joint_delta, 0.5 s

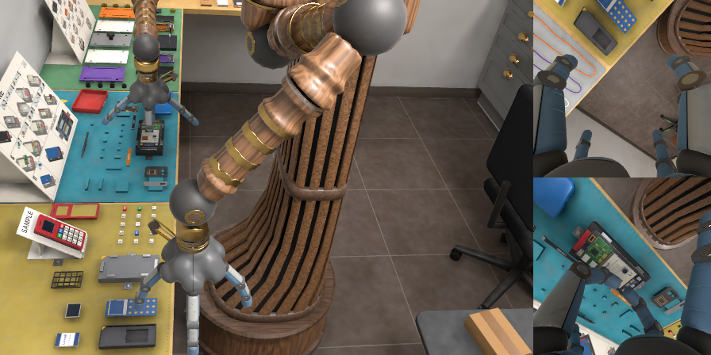R joints 46 74 -117 135 60 -83 4, 408 -111 899, 0 0 -100, -1 100 0, 13, tips 0 -16 163, 145 0 158, 0 16 163, -146 0 158. L joints 107 124 -133 123 -75 39 -95, 262 686 1020, 0 0 -100, 0 -100 0, 195, tips 0 110 179, 110 0 179, 0 -110 179, -110 0 179. Torso joints 415. Base. Camera 255 1367 1937, -13 -76 -64, -99 9 9

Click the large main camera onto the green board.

R506477462485459517502501t500500500m500500500r500500500 B500500500
